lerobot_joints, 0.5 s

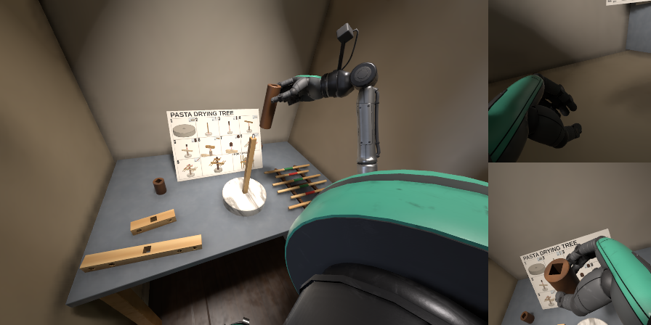R joints 4 52 62 113 80 -85 56, 417 -500 403, 57 64 -51, 74 -67 -1, 34, tips 15 21 124, 24 70 125, 6 70 125, -10 42 56, -22 42 51. L joints 136 -5 -50 48 47 -108 -29, 521 17 673, 49 59 -64, -68 72 15, 20, tips 15 -30 125, 21 -64 125, 4 -64 125, -12 -65 122, -28 -67 109. Torso joints 227. Base. Head -45 31. Camera 127 -64 532, 52 -61 -60, -70 -70 10
{"right_j1.pos": 4.2, "right_j2.pos": 51.8, "right_j3.pos": 61.8, "right_j4.pos": 112.6, "right_j5.pos": 80.1, "right_j6.pos": -85.2, "right_j7.pos": 55.9, "right_grip.pos": 35, "right_thumb_x.pos": 15.0, "right_thumb_y.pos": 20.9, "right_thumb_z.pos": 124.2, "right_index_x.pos": 23.6, "right_index_y.pos": 69.9, "right_index_z.pos": 125.1, "right_middle_x.pos": 6.3, "right_middle_y.pos": 70.0, "right_middle_z.pos": 125.1, "right_ring_x.pos": -10.5, "right_ring_y.pos": 42.3, "right_ring_z.pos": 55.8, "right_little_x.pos": -22.0, "right_little_y.pos": 42.1, "right_little_z.pos": 51.1, "left_j1.pos": 135.7, "left_j2.pos": -5.0, "left_j3.pos": -50.2, "left_j4.pos": 47.6, "left_j5.pos": 47.5, "left_j6.pos": -108.4, "left_j7.pos": -28.6, "left_grip.pos": 20, "left_thumb_x.pos": 14.6, "left_thumb_y.pos": -29.6, "left_thumb_z.pos": 124.6, "left_index_x.pos": 21.0, "left_index_y.pos": -64.1, "left_index_z.pos": 125.4, "left_middle_x.pos": 4.1, "left_middle_y.pos": -64.1, "left_middle_z.pos": 125.3, "left_ring_x.pos": -12.4, "left_ring_y.pos": -64.8, "left_ring_z.pos": 121.7, "left_little_x.pos": -27.6, "left_little_y.pos": -67.1, "left_little_z.pos": 109.4, "t1.pos": 226.9, "forward.pos": 0.0, "left.pos": 0.0, "turn_left.pos": 0.0, "pan.pos": -45.4, "tilt.pos": 31.2}

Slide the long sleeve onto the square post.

{"right_j1.pos": 5.7, "right_j2.pos": 51.0, "right_j3.pos": 59.4, "right_j4.pos": 119.3, "right_j5.pos": 86.2, "right_j6.pos": -87.0, "right_j7.pos": 58.4, "right_grip.pos": 20, "right_thumb_x.pos": 16.5, "right_thumb_y.pos": 38.5, "right_thumb_z.pos": 120.1, "right_index_x.pos": 22.7, "right_index_y.pos": 62.4, "right_index_z.pos": 123.3, "right_middle_x.pos": 6.0, "right_middle_y.pos": 60.3, "right_middle_z.pos": 122.2, "right_ring_x.pos": -10.2, "right_ring_y.pos": 42.2, "right_ring_z.pos": 55.9, "right_little_x.pos": -21.5, "right_little_y.pos": 41.9, "right_little_z.pos": 51.3, "left_j1.pos": 135.8, "left_j2.pos": -5.0, "left_j3.pos": -50.2, "left_j4.pos": 47.6, "left_j5.pos": 47.5, "left_j6.pos": -108.4, "left_j7.pos": -28.6, "left_grip.pos": 21, "left_thumb_x.pos": 14.7, "left_thumb_y.pos": -28.8, "left_thumb_z.pos": 124.9, "left_index_x.pos": 20.9, "left_index_y.pos": -64.7, "left_index_z.pos": 125.8, "left_middle_x.pos": 4.1, "left_middle_y.pos": -64.2, "left_middle_z.pos": 125.4, "left_ring_x.pos": -12.4, "left_ring_y.pos": -64.7, "left_ring_z.pos": 121.8, "left_little_x.pos": -27.5, "left_little_y.pos": -67.6, "left_little_z.pos": 109.4, "t1.pos": 226.9, "forward.pos": 0.0, "left.pos": -0.1, "turn_left.pos": 0.0, "pan.pos": -45.3, "tilt.pos": 31.2}
